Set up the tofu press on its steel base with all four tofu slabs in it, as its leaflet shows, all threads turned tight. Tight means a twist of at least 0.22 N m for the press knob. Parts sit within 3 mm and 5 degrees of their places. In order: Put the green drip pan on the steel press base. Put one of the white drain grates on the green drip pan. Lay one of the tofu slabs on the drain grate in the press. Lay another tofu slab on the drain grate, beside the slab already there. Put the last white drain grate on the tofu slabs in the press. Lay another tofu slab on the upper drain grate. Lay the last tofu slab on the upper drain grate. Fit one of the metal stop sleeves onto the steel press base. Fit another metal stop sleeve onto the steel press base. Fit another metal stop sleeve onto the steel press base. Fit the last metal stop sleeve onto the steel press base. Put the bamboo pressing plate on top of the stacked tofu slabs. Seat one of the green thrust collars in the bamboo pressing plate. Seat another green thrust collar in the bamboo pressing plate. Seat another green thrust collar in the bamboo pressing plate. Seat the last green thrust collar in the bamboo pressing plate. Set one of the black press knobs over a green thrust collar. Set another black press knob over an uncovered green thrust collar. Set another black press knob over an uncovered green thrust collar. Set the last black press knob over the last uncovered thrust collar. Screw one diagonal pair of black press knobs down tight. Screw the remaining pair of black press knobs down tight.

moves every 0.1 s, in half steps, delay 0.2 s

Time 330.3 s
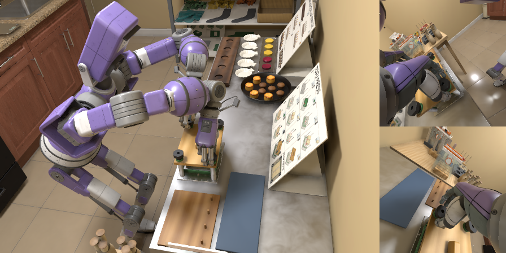C540 R500697447500600499488499401043t514518624i524576626m506576626r490540565e442630429 L480697497500600501513499599043t515482624i524424626m506424625r490459565e476657594

R500498500500400500500e452546408 L498498499498398499500
R501500498500408500500e453554415 L501498498498406499500
R501502498500444500500 L501498498498442499500
hold
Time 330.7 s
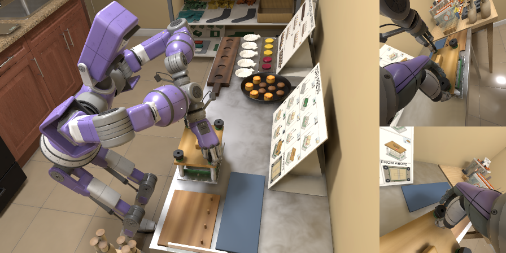C540 R500697448500600499555499417043t515518624i524576626m506576626r490540566e433638412 L480697497500600500445500584043t515482624i524424626m506424625r490460566e475648592

L501502503
R500500500
R499500497500498500500t500503500i500496500m500496500 L501500498500498500500t500496500i500504500m500504500
R499500497500488500500t500505500i500494500m500495500 L501500498500492500500t500495500i500506500m500505500
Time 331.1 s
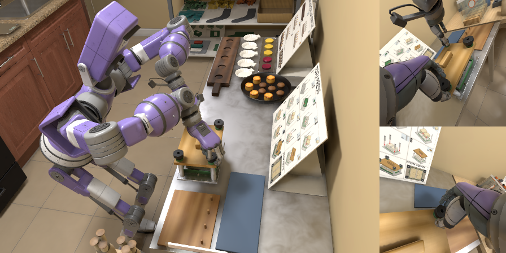C540 R500697448501600499568499427043t515518624i524576626m506576626r490540566e432639410 L480697497500600499432501573043t515482624i524424626m506424625r490460566e475647590

R500500500500480500500i500494500m500495500 L500500500500488500500t500495500i500506500m500505500
R500500500500484500500t500504500i500494500m501494500 Lt500495500i500506500m500505500
Rt500501500i500499500m500499500 Lt500496500m500505500
R500500500502500501500t501507499i500497499m500498499r500501499 Lt500499500i500502500m500501500
